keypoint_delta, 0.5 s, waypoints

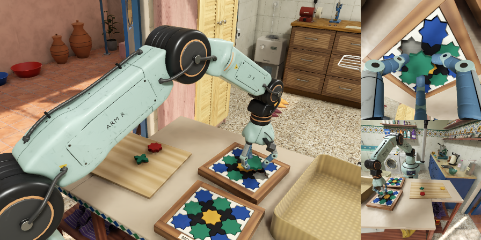R 234 571 770, -1 100 1, -94 -1 35, 44, tips 0 -31 147, 26 14 146, -26 14 146. Base. Camera 641, 0 48 88, 100 0 0

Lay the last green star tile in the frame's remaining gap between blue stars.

R521514488488500505515501494t500506498i496495498m504495498 B500500500
